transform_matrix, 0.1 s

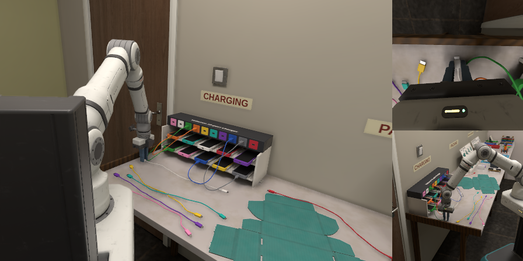R 620 -183 14, 0 -1 -100, 72 -70 0, 15. Base. Camera -480 -135 537, 91 -26 -31, -25 -97 7
matrix: 0.696 0.718 0.000 0.620 0.718 -0.696 -0.006 -0.183 -0.004 0.004 -1.000 0.014; gripper: 0.015
base: 0.000 0.000 0.000

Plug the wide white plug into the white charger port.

matrix: 0.696 0.718 -0.006 0.619 0.718 -0.696 0.002 -0.181 -0.003 -0.006 -1.000 0.010; gripper: 0.000
